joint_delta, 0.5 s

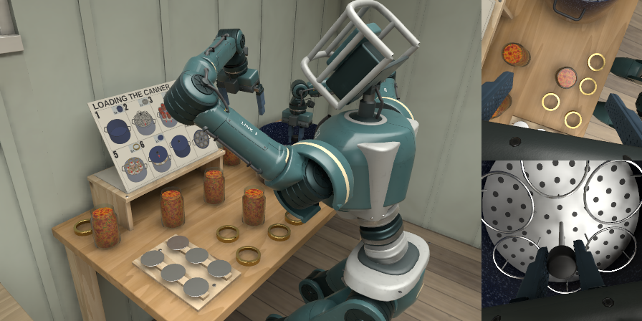R joints 121 66 -124 110 -80 81 -59, 416 -333 156, -1 0 -100, -99 -14 1, 29. L joints -43 146 80 101 136 -79 -14, 377 47 403, 6 -35 -93, -99 -16 -1, 110. Torso joints 308. Base. Camera -295 880 765, 56 -69 -45, -77 -64 1

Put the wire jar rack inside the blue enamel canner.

R465505519501483493503489 B500500500
